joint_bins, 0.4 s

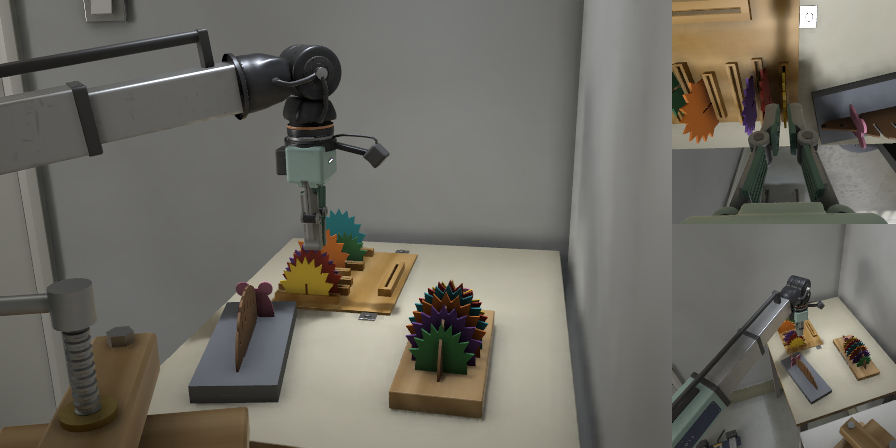R joints 51 97 158 158 0 -97 40, 539 -596 102, 0 0 -100, -100 1 0, 8. Torso joints 545. Base. Camera -369 -871 401, 93 25 -28, 25 -97 -3

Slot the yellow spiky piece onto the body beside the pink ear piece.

128 122 127 127 128 134 128 24 128 128 128 128
